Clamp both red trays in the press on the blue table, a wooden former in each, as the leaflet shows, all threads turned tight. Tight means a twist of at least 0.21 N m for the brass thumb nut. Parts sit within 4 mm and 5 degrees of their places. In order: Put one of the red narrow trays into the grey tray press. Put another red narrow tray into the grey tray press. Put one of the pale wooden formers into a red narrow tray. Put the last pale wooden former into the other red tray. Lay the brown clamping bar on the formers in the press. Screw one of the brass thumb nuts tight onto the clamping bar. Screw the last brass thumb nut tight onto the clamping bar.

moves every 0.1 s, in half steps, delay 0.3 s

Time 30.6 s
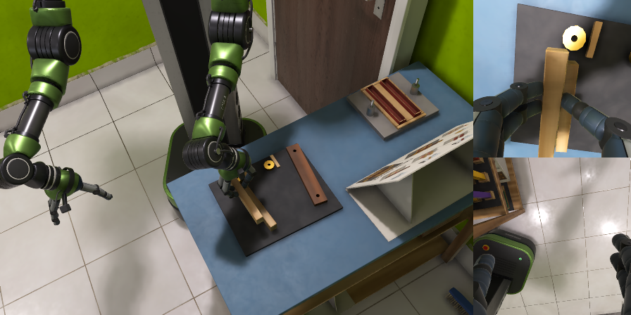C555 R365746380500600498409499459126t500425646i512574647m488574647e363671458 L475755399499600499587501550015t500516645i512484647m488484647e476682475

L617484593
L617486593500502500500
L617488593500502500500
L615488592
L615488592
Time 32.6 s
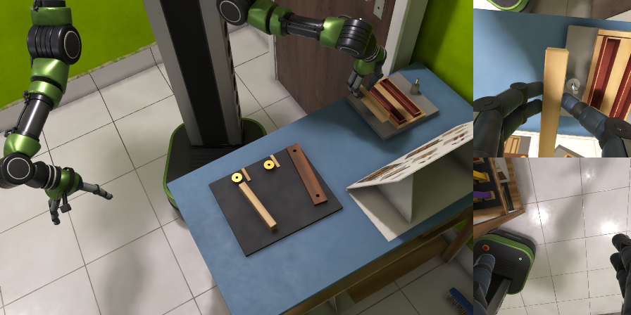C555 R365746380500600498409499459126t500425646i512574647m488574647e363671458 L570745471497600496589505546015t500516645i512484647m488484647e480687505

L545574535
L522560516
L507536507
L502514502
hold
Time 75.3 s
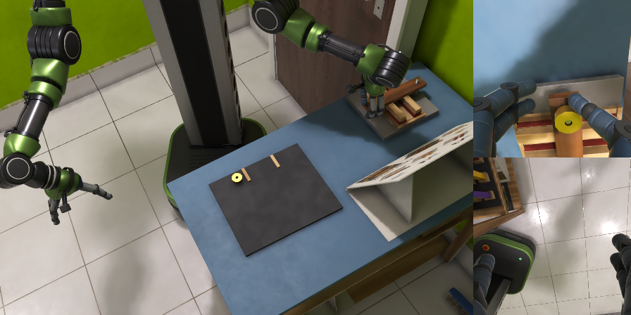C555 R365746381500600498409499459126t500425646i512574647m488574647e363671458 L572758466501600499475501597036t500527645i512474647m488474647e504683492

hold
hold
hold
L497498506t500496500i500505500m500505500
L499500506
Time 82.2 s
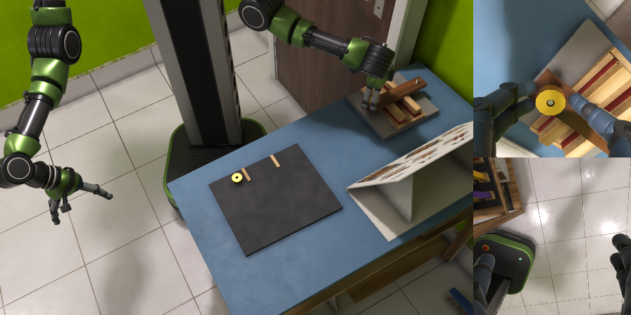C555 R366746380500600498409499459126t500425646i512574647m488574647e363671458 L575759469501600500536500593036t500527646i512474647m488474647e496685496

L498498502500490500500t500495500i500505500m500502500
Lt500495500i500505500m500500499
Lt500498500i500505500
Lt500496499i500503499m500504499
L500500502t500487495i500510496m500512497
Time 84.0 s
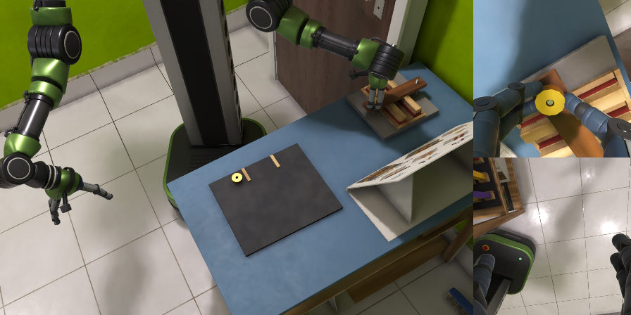C555 R366746380500600498409499459126t500425646i512574647m488574647e363671458 L575759469500600500515500599021t500519645i512482646m488480646e499684495

L502498500500520500500t500483493i500514495m500514495
L502498500500540500500t500481492i500516494m500516495
L502498500500556500500t500478490i500517493m500518493
L502498500500560500500t500477490i500518493
L502498500500562498500
L502498498500562498500
L500500502500494500500
hold
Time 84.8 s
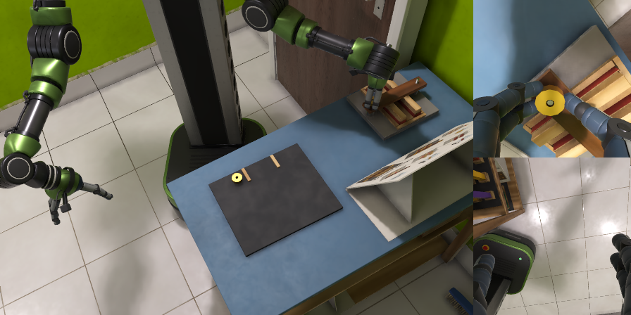C555 R365746380500600498409499459126t500425646i512574647m488574647e363671458 L575759469500600500542500591021t500519645i512482646m488480646e495685497

hold
hold
hold
L504498498500514498500
L506498497500526498500
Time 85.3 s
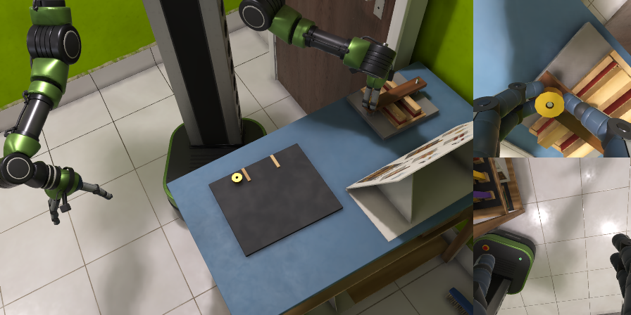C555 R365746380500600498409499459126t500425646i512574647m488574647e363671458 L575759469499600500543500590020t500519645i512483646m488480646e495685497

L506498497500534498500
L506498497498536498500
L506498497498534498500
L506498497498528498500
L506498497500520500500
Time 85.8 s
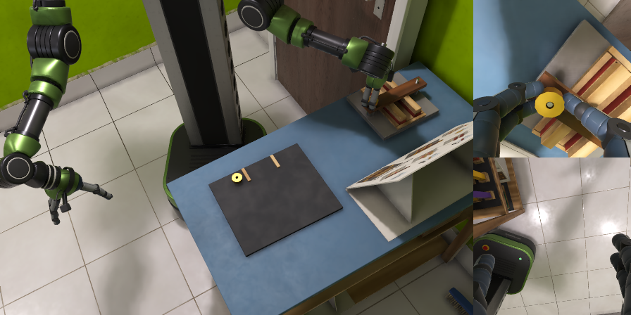C555 R365746380500600498409499459126t500425646i512574647m488574647e363671458 L575759470500600500554500584020t500519645i512482646m488480646e493686498

hold
hold
Lt500478490m500520493
L507498495498504498500
hold
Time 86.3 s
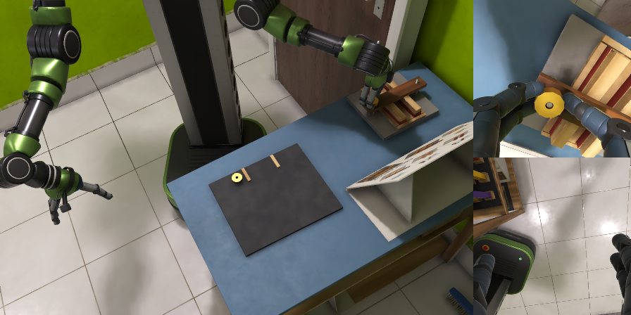C555 R365746380500600498409499459126t500425646i512574647m488574647e363671458 L575759470499600500565500576020t500519645i512483646m488480646e491686499

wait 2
Lt500489496i500509497m500510497
L505496494t500500501i500501500m500501500
Lt500501500i500499500m500499500
L504490496
L500472496t500500499i500499500m500498500
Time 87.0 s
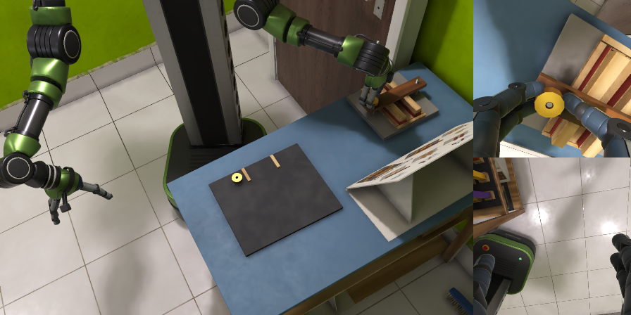C555 R365746380500600498409499459126t500425646i512574647m488574647e363671458 L575759469500600500566500576022t500520645i512482646m488480646e491686499

L489450493500502498500t500501499i500499499m500496500
L456442479498506496500t500509499i500490499m500491500
L421448464495512491500t500510500m500493500
L394470451493518487500t500507500i500492500
L381490443490524485500t500503501
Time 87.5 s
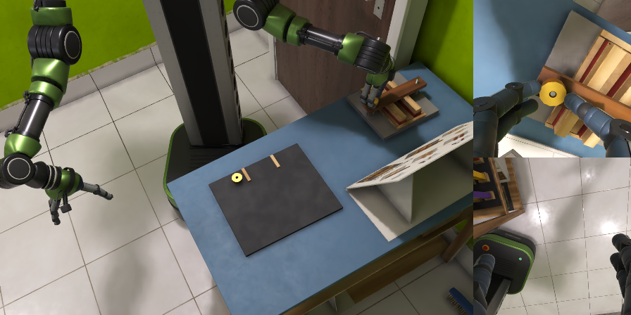C555 R366746380500600498409499459126t500425646i512574647m488574647e363671458 L574752467501600500567499574030t500524645i512478646m488475646e489686500

L377506441488530483500
L376512439488534483500
L378516439488538485500
L378516439487542489500
L378518439489548493500
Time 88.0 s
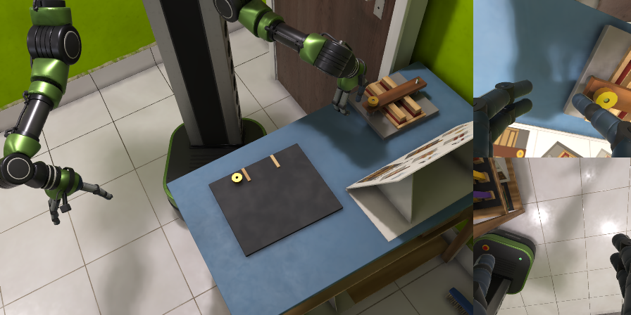C555 R365746380500600498409499459126t500425646i512574647m488574647e363671458 L551750456512599493578496562044t500531646i512470646m488471646e474686513

L378518437492552495500
L378518437496558498500
L378518435498562500500
L378518435500566502500
L378518435502570502500
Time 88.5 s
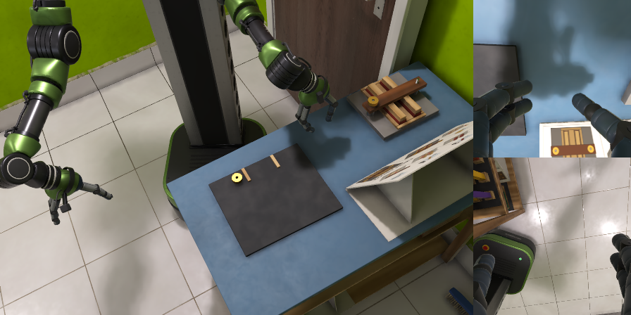C555 R365746380500600498409499459126t500425646i512574647m488574647e363671458 L526753443514597483594492534044t500531646i512470646m488471646e474684527

L378518437502576500500
L380516437502580500500
L384516438502582498500
L388516438504582496500
L392516440503584494500
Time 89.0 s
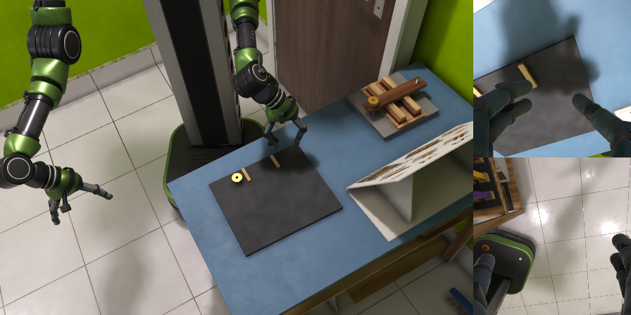C555 R365746380500600498409499459126t500425646i512574647m488574647e363671458 L501756430505598479598491485044t500531646i512470646m488471646e482684529

L395514445503582492500
L403512448501580492500
L412512455501574490500
L429512463499560492500
L449512473499544494500
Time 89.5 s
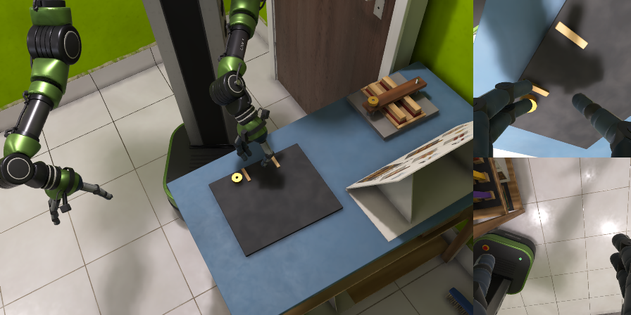C555 R365746380500600498409499459126t500425646i512574647m488574647e363671458 L479760419499598481574488434044t500531646i512470646m488471646e486685523

L469510485498526496500
L485504492
L496502498500506500500
L500500500
hold
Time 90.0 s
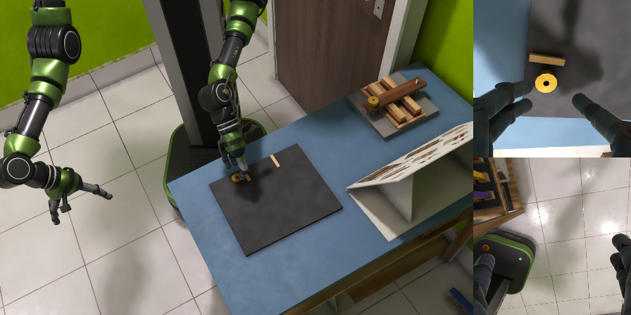C555 R365746380500600498409499459126t500425646i512574647m488574647e363671458 L469762413498598482550485415044t500531646i512470646m488471646e486686518

hold
hold
L500516502512500499500
L498534502522498498500
L498544500530498497500
L498546498528500497500t500495500i500503501m500504501
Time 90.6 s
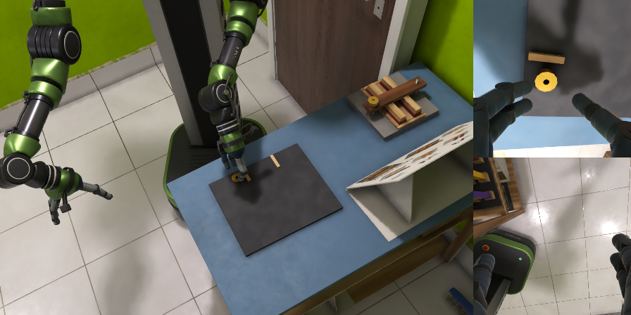C555 R365746380500600498409499459126t500425646i512574647m488574647e363671458 L469762413498599483549486414044t500531646i512470646m488471646e485686518

L498542500520500498500i500504501
L500536502t500495500i500504500m500505500
L500524504t500495500i500505500m500506500
Lt500495500i500506500m500506500
Lt500495500m500505500
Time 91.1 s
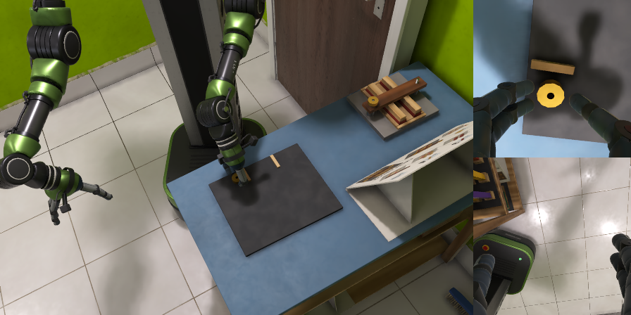C555 R365746380500600498409499459126t500425646i512574647m488574647e363671458 L468772413500600500550500413036t500527646i512473647m488474647e482687507

Lt500495500i500505500m500506500
Lt500501500i500506500m500506500
Lt500501500m500501500
Lt500496499i500502499m500503499
Lt500491498i500502499m500504498
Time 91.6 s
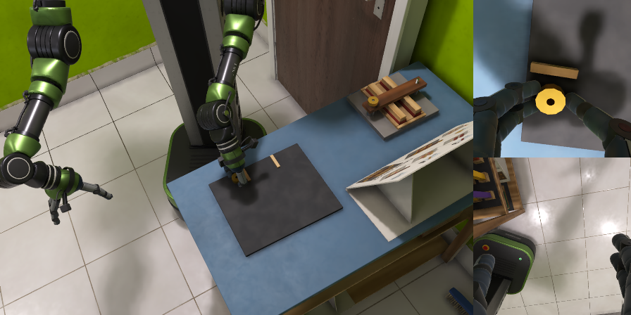C555 R365746380500600498409499459126t500425646i512574647m488574647e363671458 L468773414500600500550500413025t500522646i512480647m488480647e482687507

Lt500489497i500503498m500506498
Lt500492497m500505498
L502490502t500493498m500506498
L506470505500498500500
L523454512500488500500i500505499m500507498
L551444527500472500500
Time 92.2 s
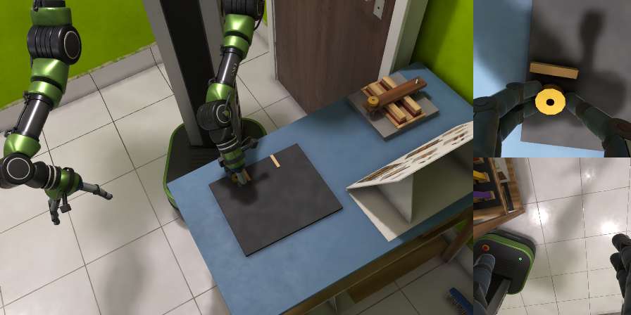C555 R365746380500600498409499459126t500425646i512574647m488574647e363671458 L468773414500600500550500413024t500521645i512480647m488480647e482687507

L582450545500458500500
L604460559500448500500t500492497i500506498m500508497
L618472567500444500500
L624478569500442498500t500491497i500507498m500509497
L626482569500440498500
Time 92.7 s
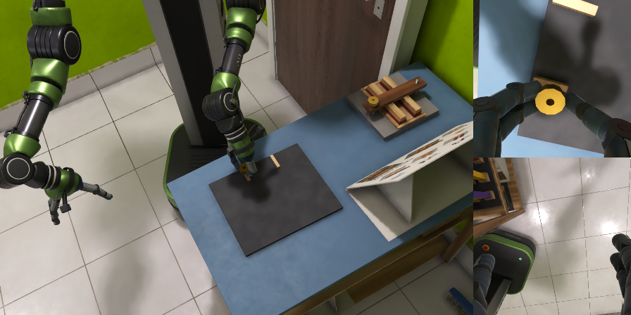C555 R365746380500600498409499459126t500425646i512574647m488574647e363671458 L479764419499600500566500425023t500521645i512480647m488480647e483686515

L626484569500440498500
L628484570500440498500i500506498
L627484572500440498500
L627484572502440498500
L627484572502442498500
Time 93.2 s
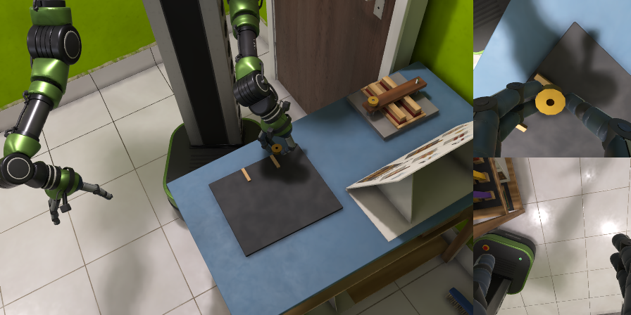C555 R365746380500600498409499459126t500425646i512574647m488574647e363671458 L505760432499600499591501458023t500520645i512481647m488480647e479685524

L627484572502442498500
L628484570500442498500
L628482570500440498500
L628482570502440498500
L628482570502440498500
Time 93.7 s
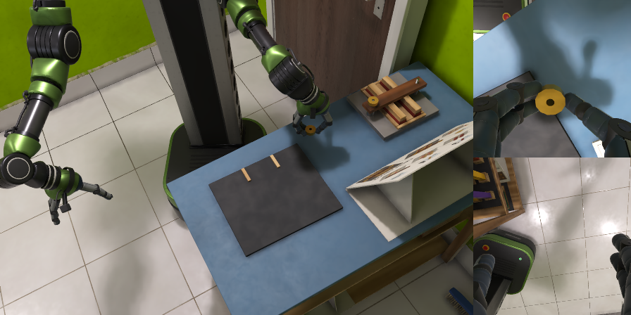C555 R365746380500600498409499459126t500425646i512574647m488574647e363671458 L531757446499600500600501498023t500521645i512481646m488480647e472685521

L628484570502440498500
L630484570502440498500
L629484572502440498500
L629482572502440498500
L629482572502442498500
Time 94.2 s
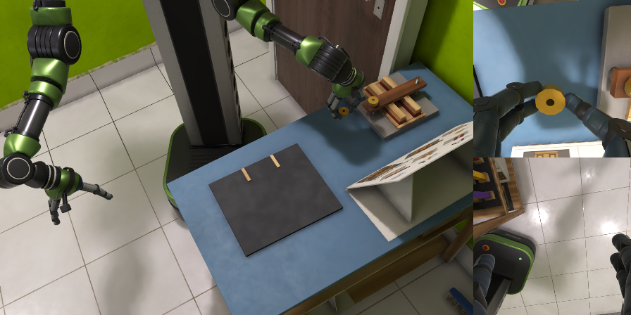C555 R365746380500600498409499459126t500425646i512574647m488574647e363671458 L557754459499600499592501539023t500521645i512481646m488480647e476686509

L629482570502442498500
L628482570502440498500
L628480570502440498500
L628480570502440498500
L626484569500442498500
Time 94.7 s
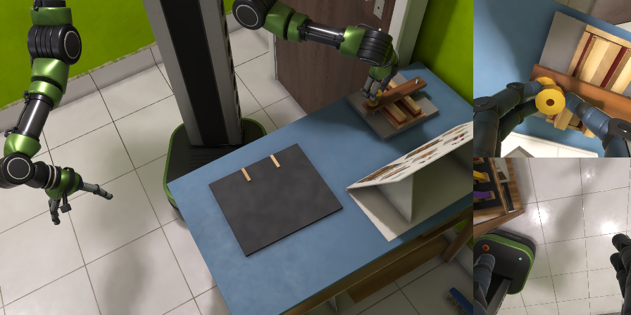C555 R366746380500600498409499459126t500425646i512574647m488574647e363671458 L583751473499600499568501573023t500521645i512481646m488480647e494686499

L620492567500444500500
L599506556500454500500
L568522541502466500500
L538526524
L515518514500490498500
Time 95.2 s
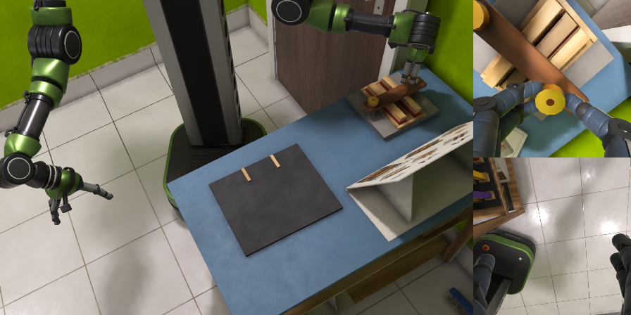C555 R366746380500600498409499459126t500425646i512574647m488574647e363671458 L608749485499600499534501594023t500521645i512481646m488480647e521677493

hold
hold
hold
hold
hold
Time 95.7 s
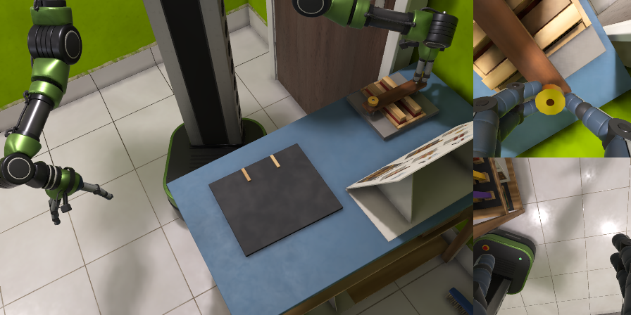C555 R366746380500600498409499459126t500425646i512574647m488574647e363671458 L613753488500600500526500597023t500520645i512481646m488480647e528673493

L500500502
L500504502502502500500
L498508502
L498510502
L498512502
L498512502
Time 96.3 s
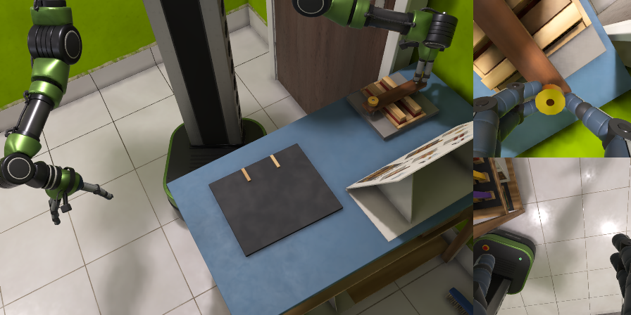C555 R366746380500600498409499459126t500425646i512574647m488574647e363671458 L613754488500600500526500596023t500521645i512481646m488480647e529673493

L498512502
L498512502
L498512502
hold
hold
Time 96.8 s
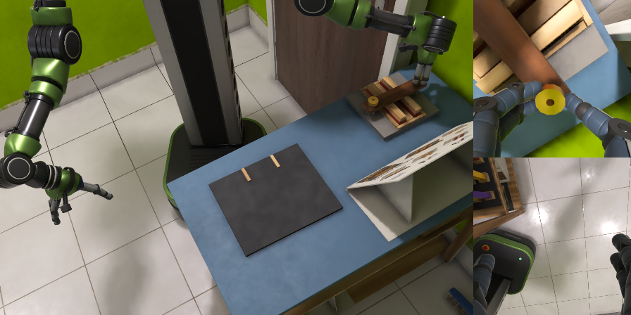C555 R366746380500600498409499459126t500425646i512574647m488574647e363671458 L613757488500600501527499596023t500520645i512481646m488480647e530672492

L498498502
hold
hold
hold
L498498502
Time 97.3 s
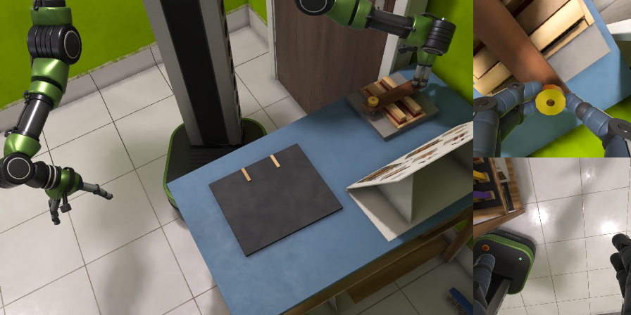C555 R366746380500600498409499459126t500425646i512574647m488574647e363671458 L613757488500600501527500596023t500521645i512481646m488480646e530672492

hold
Lt500494499i500504499m500505499
L496498500t500499500i500501500m500501500
L496498498498500500500t500501500i500499500m500499500
Lt500502500i500497500m500498500
L503498494498496500500t500503500i500496500m500496500
L523498476500488498500t500503499i500495500m500495500
L535498453500482498500t500503499
L522498428500484500500
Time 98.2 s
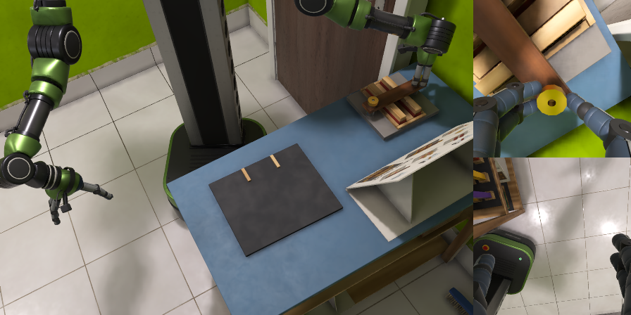C555 R366746380500600498409499459126t500425646i512574647m488574647e363671458 L613757488500600500527500596027t500524646i512479646m488479647e530672492

L488498424
L441498448
L416498491t500497500
L425498545t500497500
L460500578
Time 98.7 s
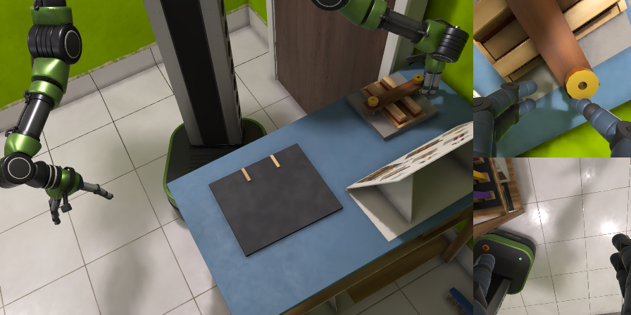C555 R366746380500600498409499459126t500425646i512574647m488574647e363671458 L616758477500600500518500598037t500529645i512475646m488475647e537666485

L513500584t500503501
L554502560t500505501
L573502514t500506501
L568498467
L533498431
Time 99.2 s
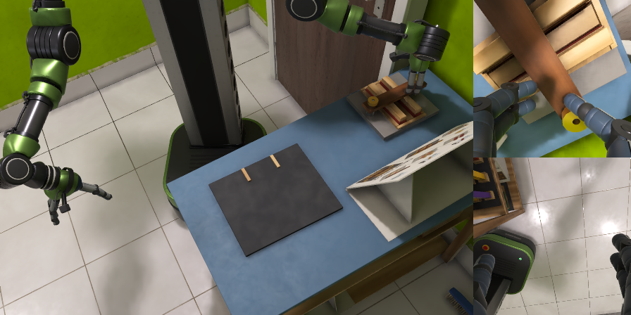C555 R365746380500600498409499459126t500425646i512574647m488574647e363671458 L607757485500600500518500598031t500523644i512475646m488475647e528673492

L490496423
L441496448t500497500
L416496493t500496500
L425498544
L462502578
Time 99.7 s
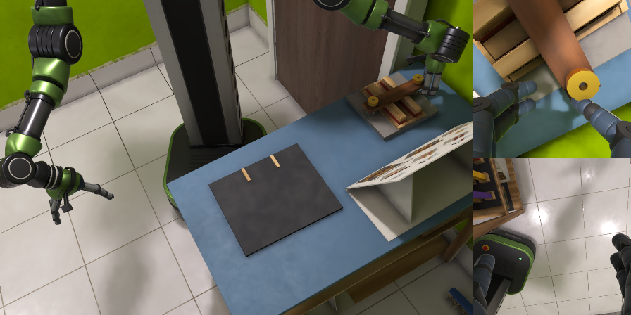C555 R366746380500600498409499459126t500425646i512574647m488574647e363671458 L616758477500600500518500598038t500530646i512475646m488475647e537666485

L516502582
L554502562
L571502515t500504500
L568498469t500503500
L533498431
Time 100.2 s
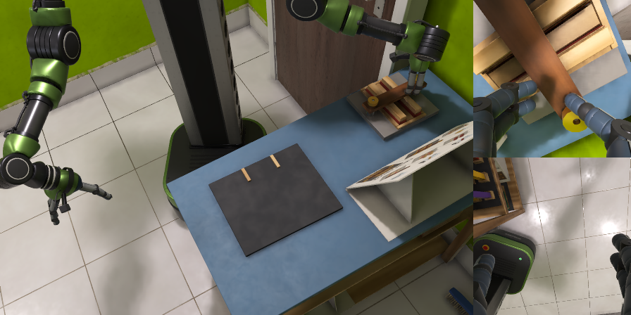C555 R365746381500600498409499459126t500425646i512574647m488574647e363671458 L607758485500600500518500598032t500524645i512475646m488475647e528673491

L490496421
L441496448t500496499
L414496491
L427498545t500497500
L464500579
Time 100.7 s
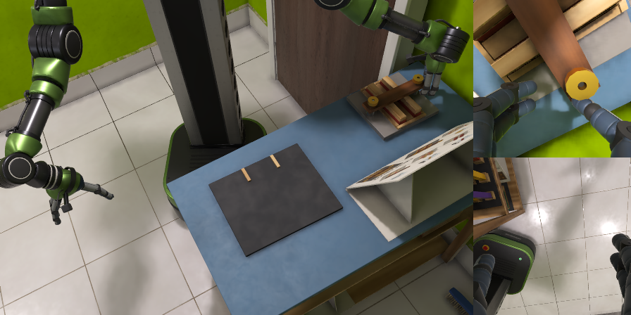C555 R366746380500600498409499459126t500425646i512574647m488574647e363671458 L616758477500600500518500598037t500529646i512475646m488475647e537666485

L518500582t500502501
L554500560
L573500512t500504501
L568500467
L534498429
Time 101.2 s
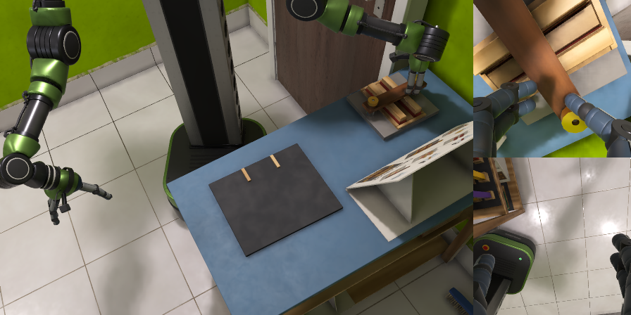C555 R365746381500600498409499459126t500425646i512574647m488574647e363671458 L607758485500600500518500598032t500524645i512475646m488475647e528673491

L490496421
L441496448t500497499
L416498491t500495499
L425500544
L462500578t500501500
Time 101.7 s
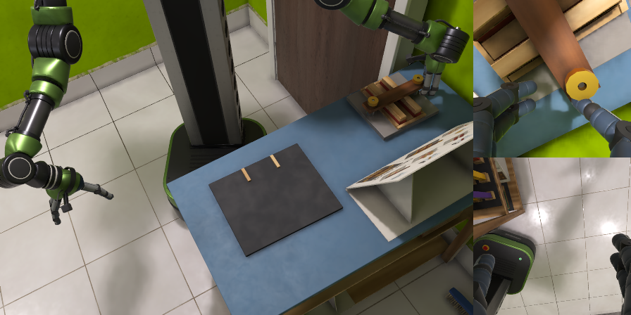C555 R366746380500600498409499459126t500425646i512574647m488574647e363671458 L616758477500600500518500598038t500530646i512475646m488475647e537666485

L516500582
L547500567t500504501
L546500539t500505501
L532498517
hold
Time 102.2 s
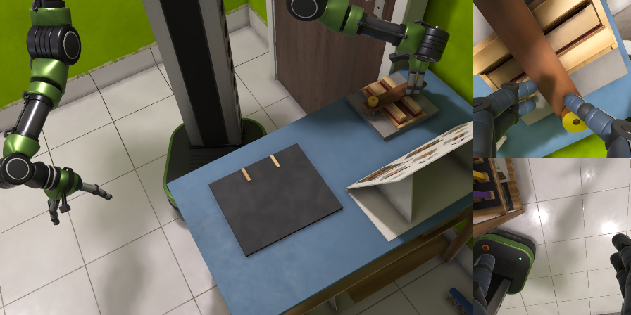C555 R365746381500600498409499459126t500425646i512574647m488574647e363671458 L607758485500600500518500598031t500523644i512475646m488475647e528673492

Li500499500
hold
hold
hold
L520500480
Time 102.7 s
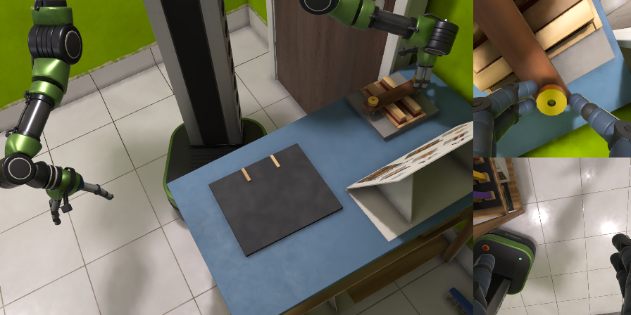C555 R366746380500600498409499459126t500425646i512574647m488574647e363671458 L613758488500600500518500598035t500527645i512475646m488475647e532671492

L537500458
L528498428
L496498421t500499500
L452498441
L418498477t500496500
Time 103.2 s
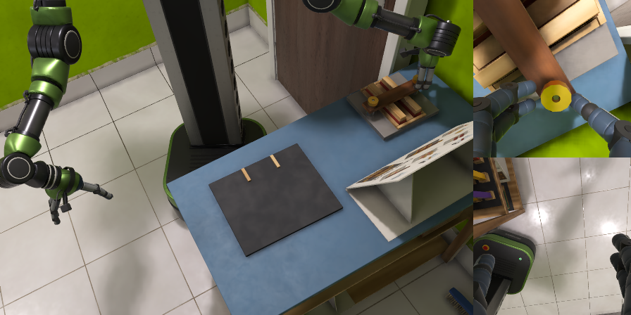C555 R366746380500600498409499459126t500425646i512574647m488574647e363671458 L616759484500600500518500598037t500528645i512474646m488475647e539665488

L420500530500500500500t500496500
L446500571
L499500584t500503501
L543502573t500506501
L567502529t500507501
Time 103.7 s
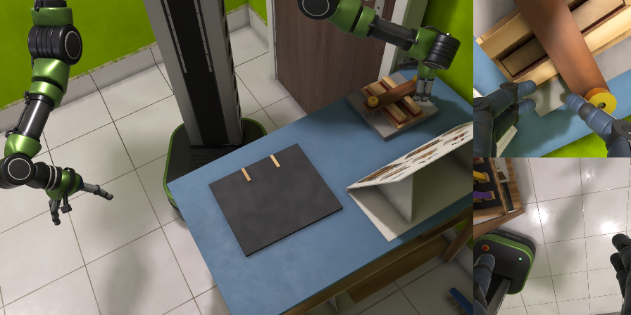C555 R365746380500600498409499459126t500425646i512574647m488574647e363671458 L608758477500600500519499598031t500522645i512474646m488475647e526674489

L574498482t500506501
L544498440t500503500
L507496416m500501500
L455498433t500493498i500502500m500503499
L411498463t500484497i500505499m500506499
